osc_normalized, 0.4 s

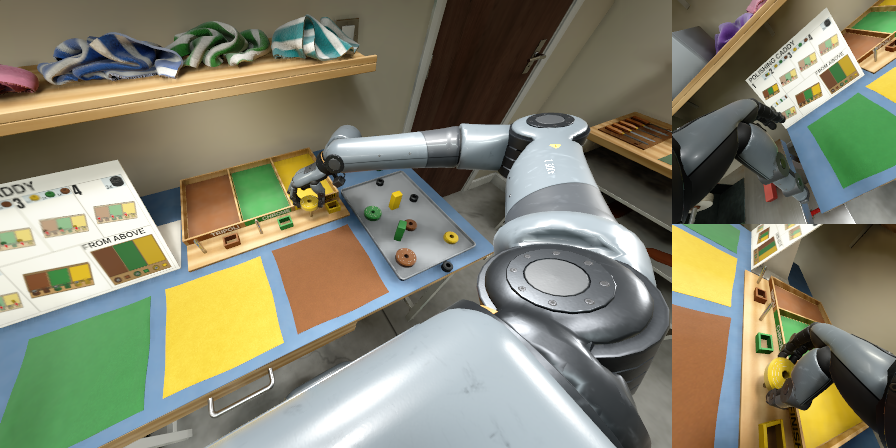R 581 -164 900, 0 1 -100, 55 84 0, 49, tips 17 11 124, 26 75 125, 6 78 124, -14 42 56. L 321 566 1106, 1 0 -100, -100 1 -1, 96, tips 17 13 122, 29 -106 123, 6 -107 125, -18 -107 121. Base. Head -26 52. Camera 118 -33 1393, 56 -27 -78, -44 -90 0

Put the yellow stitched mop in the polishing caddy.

[0.000, 0.001, -0.059, 0.000, 0.000, 0.000, 0.27, 0.000, 0.000, 0.000, 0.000, 0.000, 0.000, 0.000, 0.000, 0.000, 0.000, 0.000, 0.000, 0.000, 0.000, 0.000, 0.000, 0.000, 0.000, -1.00, 0.000, 0.000, 0.000, 0.000, 0.000, 0.000, 0.000, 0.000, 0.000, 0.000, 0.000, 0.000, 0.000, 0.000, 0.000, 0.000, 0.000]
